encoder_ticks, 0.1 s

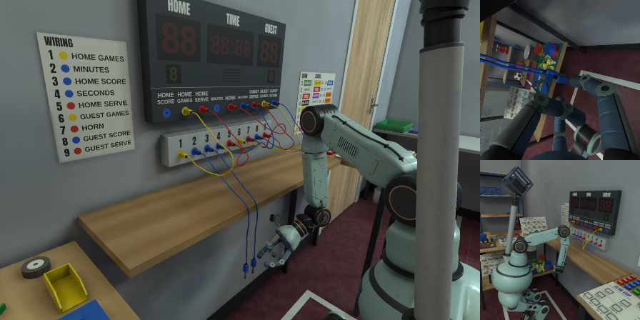R joints 22 55 125 97 66 -11, 351 61 648, 35 80 -49, -20 -45 -87, 38, tips 0 28 102, 23 13 147, -23 13 147. Torso joints 154. Base. Camera -92 719 1262, 62 -72 -32, -74 -67 5
2301,2679,3467,3149,2795,1921,38,0,28,102,23,13,147,-23,13,147,154,0,0,2048

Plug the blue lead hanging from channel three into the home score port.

2273,2688,3424,3113,2794,1963,38,0,28,102,23,13,147,-23,13,147,154,0,0,2048
